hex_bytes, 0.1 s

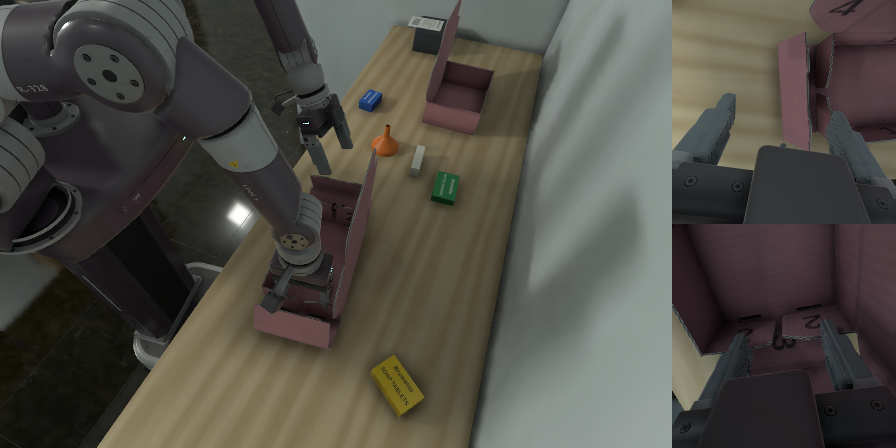R -53 635 315, -1 100 0, 97 1 -26, 69. L 2 574 618, 32 92 -24, -48 -6 -88, 91. Base. Camera 714, 0 80 60, 100 0 0

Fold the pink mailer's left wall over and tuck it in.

80680A80480080080041E80E7C483A6DA7F76F7007800800800
